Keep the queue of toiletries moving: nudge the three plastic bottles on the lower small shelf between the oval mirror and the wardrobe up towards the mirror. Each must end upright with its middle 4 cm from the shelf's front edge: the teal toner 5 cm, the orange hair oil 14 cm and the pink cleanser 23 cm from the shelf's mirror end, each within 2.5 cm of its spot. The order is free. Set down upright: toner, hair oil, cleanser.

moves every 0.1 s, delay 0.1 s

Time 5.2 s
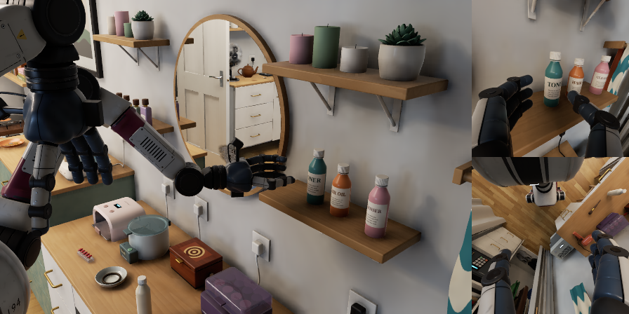C521 R444561380500600500510500599126t500425645i523574647m500574647r477574647e406537319 L530600493599500516516500401059t500539645i523462647m500462647r477462647e413548479

L501501500
L504503500e507501496
L509506500e514501492
L516509499e523504489
L522511498e526508492
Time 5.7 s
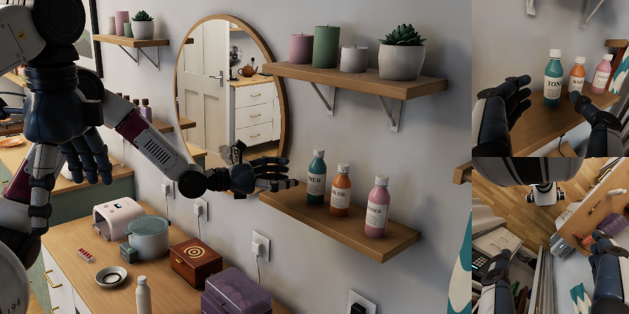C521 R444561380500600500510500599126t500425645i523574647m500574647r477574647e406537319 L532602493599500516516500401063t500542645i523461647m500461647r477461647e415548477

L524510500e524511496
L524506502e521511498
L523502503e518510499
L521500503e515510499
L517500502e512508499
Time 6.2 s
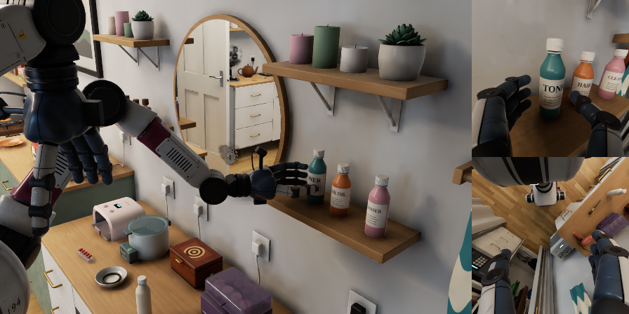C521 R444561380500600500510500599126t500425645i523574647m500574647r477574647e406537319 L545605494599500516516500401063t500542645i523461647m500460647r477461647e427553475

L511500502e508505499
L505500501
L501500500
hold
hold
Lt500495500i500505500m500505500r500505500
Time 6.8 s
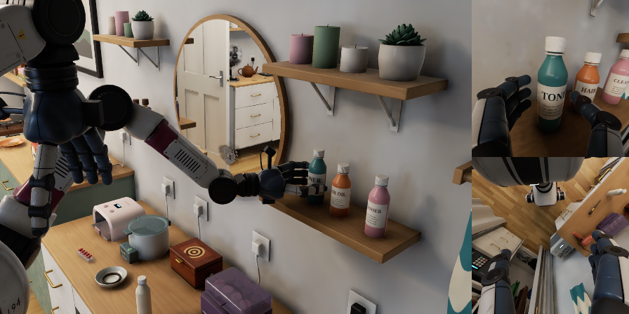C521 R444561380500600500510500599126t500425645i523574647m500574647r477574647e406537319 L549606495599500516516500401063t500542645i523461647m500460647r477461647e431555475

hold
Lt500495500i500505500m500505500r500505500
Lt500495500i500505500m500505500r500505500
Lt500495500i500505500m500505500r500505500
Lt500495500i500505500m500505500r500505500
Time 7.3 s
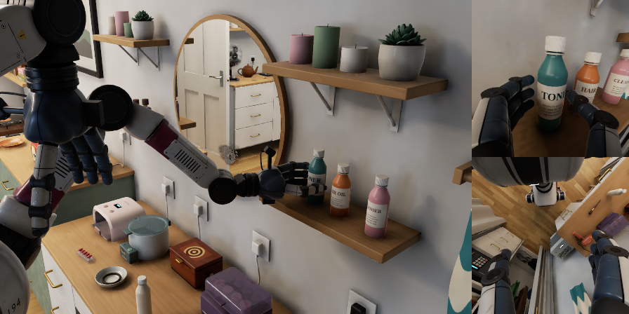C521 R444561380500600500510500599126t500425645i523574647m500574647r477574647e406537319 L549606495599500516516500401053t500537645i523466647m500466647r477466647e431555475

Lt500495500i500505500m500505500r500505500
Lt500494500i500505500m500505500r500505500
Lt500494500i500506500m500506500r500506500
Lt500494500i500506500m500506500r500505500
Lt500497499i500502499m500502499r500502499
Lt500491498i500503499m500503499r500503499
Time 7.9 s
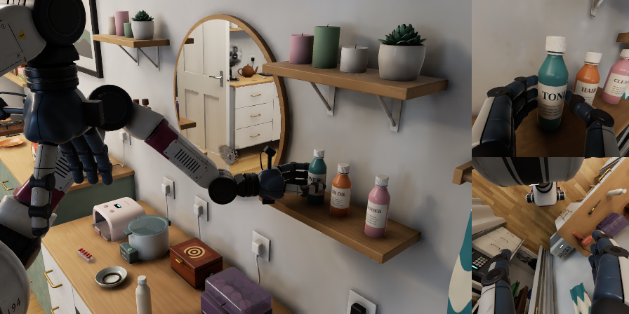C521 R444561380500600500510500599126t500425645i523574647m500574647r477574647e406537319 L549606495599500516516500401040t500531646i523473647m500473647r477473647e431555475

Lt500486496i500505498m500506498r500506498
Lt500485495i500507498
L500499500t500485496i500508498m500508498r500508498
L500494500t500486496
L499490501500499499500
L494487502500497499500
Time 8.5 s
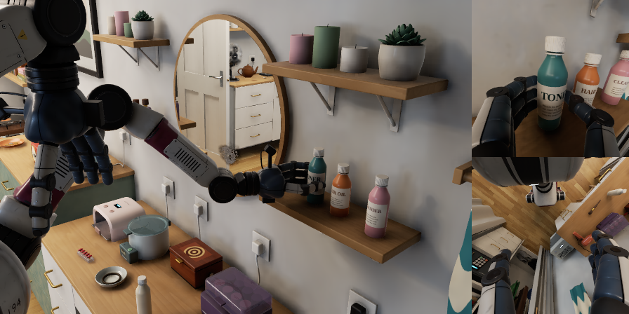C521 R444561380500600500510500599126t500425645i523574647m500574647r477574647e406537319 L549604495599501516516500401038t500529645i523473647m500473647r477473647e431555475

L489489504500493500500
L483493507500488500500
L478498510500485500500
L475501511500483500500
L475501512500483500500
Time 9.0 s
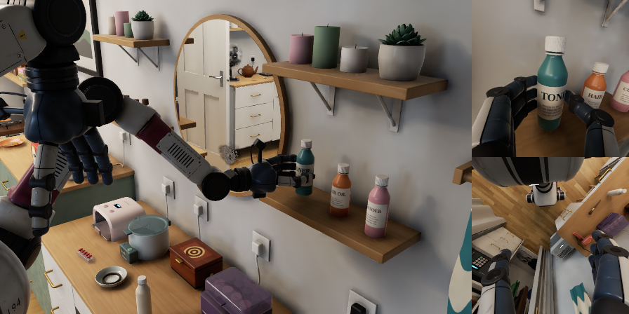C521 R444561380500600500510500599126t500425645i523574647m500574647r477574647e406537319 L541601499594500534534500406038t500529645i523473647m500473647r477473647e428549466

L477501510500484500500e504492468
L481501509500486500500
L487501506500490500500
L492501504500494500500
hold
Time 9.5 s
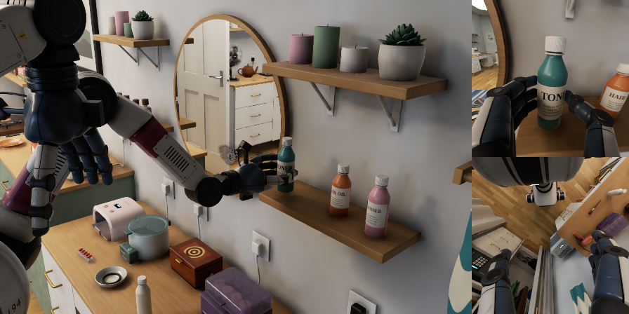C521 R444561380500600500510500599126t500425645i523574647m500574647r477574647e406537319 L531602504584500554554500416038t500529645i523473647m500473647r477473647e429545453

L499499501
L500499500501499500500
hold
hold
L500505500
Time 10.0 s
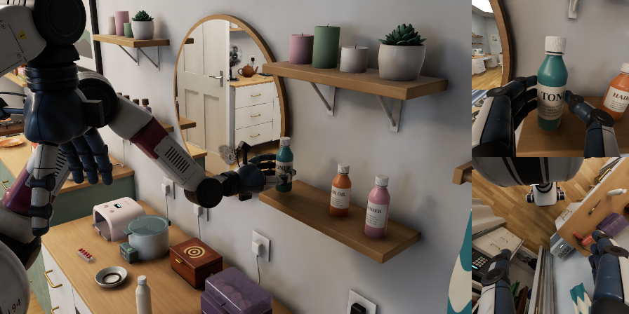C521 R444561380500600500510500599126t500425645i523574647m500574647r477574647e406537319 L530602504583500556556500417038t500529645i523473647m500473647r477473647e430545451

L500510500
L500511500
L500507500
L500503500
hold
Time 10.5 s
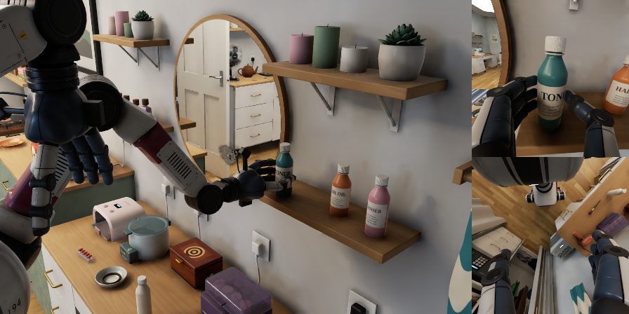C521 R444561380500600500510500599126t500425645i523574647m500574647r477574647e406537319 L530606504583500556556500417038t500529645i523473647m500473647r477473647e432546452

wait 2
Lt500493498i500504499m500504499r500504499
Lt500501500i500501500m500501500r500501500
Lt500501500i500498500m500498500r500498500
Lt500502500i500497500m500497500r500497500
Lt500503500i500496500m500496500r500496500
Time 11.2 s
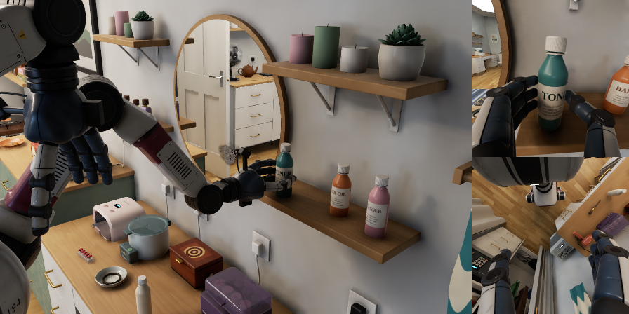C521 R444561380500600500510500599126t500425645i523574647m500574647r477574647e406537319 L530606504583500556556500417041t500531645i523472647m500472647r477472647e432547453

Lt500507500i500493500m500493500r500493500
Lt500506500
L500501500t500504500
hold
hold
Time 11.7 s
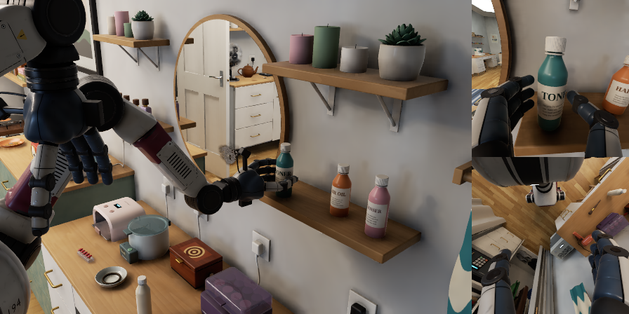C521 R444561380500600500510500599126t500425645i523574647m500574647r477574647e406537319 L530606504583500556556500417054t500537645i523465647m500465647r477465647e432547453

L497500498
L491499494
L484498486
L477497477
L487497468
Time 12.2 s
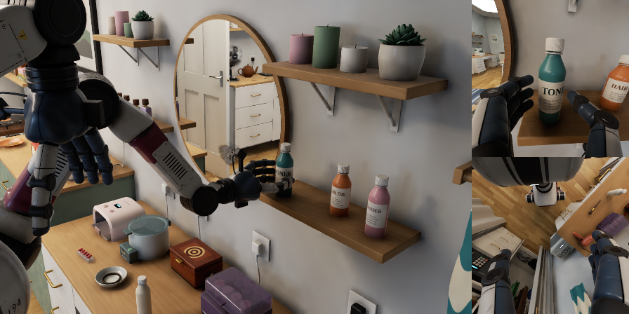C521 R444561380500600500510500599126t500425645i523574647m500574647r477574647e406537319 L527606501583500556556500417054t500537645i523465647m500465647r477465647e430545451

L511498462e506499468
L531499459e517507464
L539500458e520511465
L537498460e518512468
L534498463e516513472
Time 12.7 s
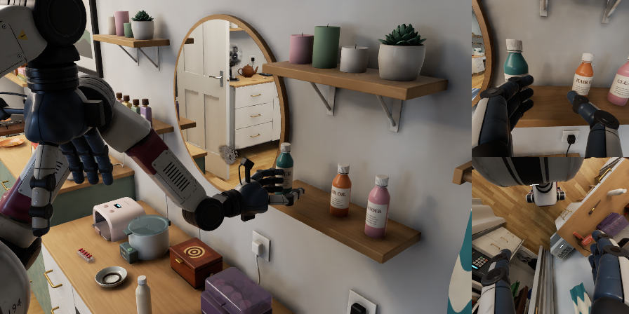C521 R445561380500600500510500599126t500425645i523574647m500574647r477574647e406537319 L534604482583500556556500417055t500537645i523465647m500465647r477465647e434545436

L528499470e513511479
L520500480e509508486
L511499489
L503499496
L500499499
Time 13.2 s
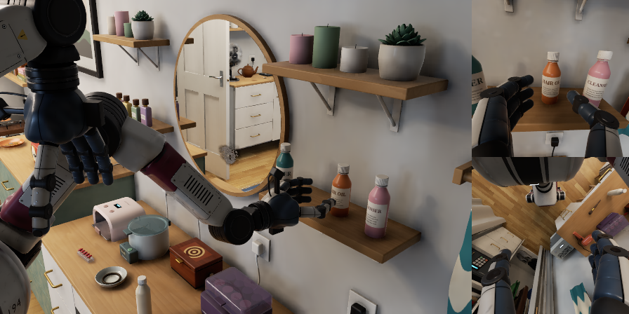C521 R444561380500600500510500599126t500425645i523574647m500574647r477574647e406537319 L547604468583500556556500417055t500537645i523465647m500465647r477465647e440551425

hold
hold
L504500503t500503500i500497500m500497500r500497500
L509501507
L516502511
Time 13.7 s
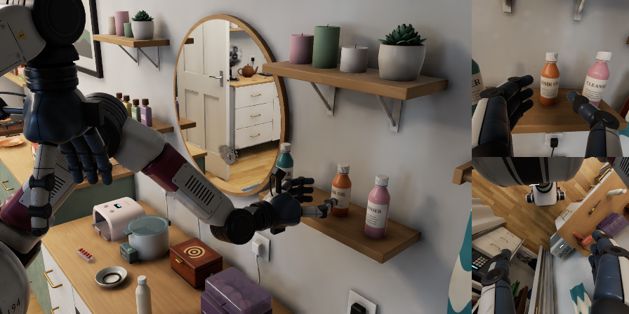C521 R444561380500600500510500599126t500425645i523574647m500574647r477574647e406537319 L548604469583499556556500417057t500538645i523464647m500464647r477464647e441551426

L520503514i500499500m500499500r500499500
L522503515
L521503514
L517502512
L512501508
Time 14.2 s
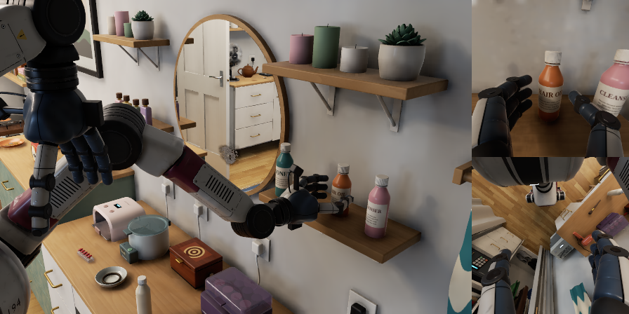C521 R444561380500600500510500599126t500425645i523574647m500574647r477574647e406537319 L557605475583500556556500417060t500539645i523462647m500462647r477462647e447557431

L506500504
hold
L500500500
hold
Lt500496500i500504500m500504500r500504500
Lt500495500i500505500m500505500r500505500
Lt500495500i500505500m500505500r500505500
